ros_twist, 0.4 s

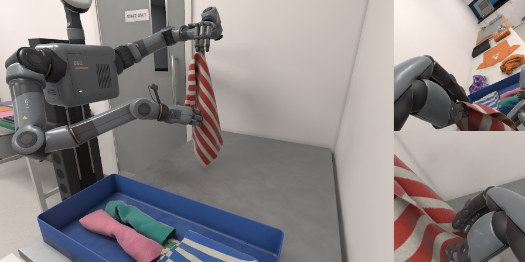R 564 101 1036, -3 93 -37, 100 3 0, 24, tips 17 27 124, 25 67 125, 6 67 124, -14 67 121. L 569 144 1290, 12 -39 -91, -27 87 -41, 0, tips 17 -40 123, 24 -54 125, 6 -52 124, -13 -48 121. Base. Camera 975 -640 1260, -45 83 -32, 88 47 0

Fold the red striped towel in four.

right_twist: {linear: {x: -0.001, y: 0.005, z: -0.001}, angular: {x: 0.00, y: 0.00, z: 0.00}}
right_gripper: {position: 0.024}
right_thumb: {thumb_x: 0.000, thumb_y: 0.000, thumb_z: 0.000}
right_index: {index_x: 0.000, index_y: 0.000, index_z: 0.000}
right_middle: {middle_x: 0.000, middle_y: 0.000, middle_z: 0.000}
right_ring: {ring_x: 0.000, ring_y: 0.000, ring_z: 0.000}
left_twist: {linear: {x: 0.000, y: 0.000, z: 0.000}, angular: {x: 0.00, y: 0.00, z: 0.00}}
left_gripper: {position: 0.000}
left_thumb: {thumb_x: 0.000, thumb_y: 0.000, thumb_z: 0.000}
left_index: {index_x: 0.000, index_y: 0.000, index_z: 0.000}
left_middle: {middle_x: 0.000, middle_y: 0.000, middle_z: 0.000}
left_ring: {ring_x: 0.000, ring_y: 0.000, ring_z: 0.000}
cmd_vel: {linear: {x: 0.000, y: 0.000}, angular: {z: 0.000}}
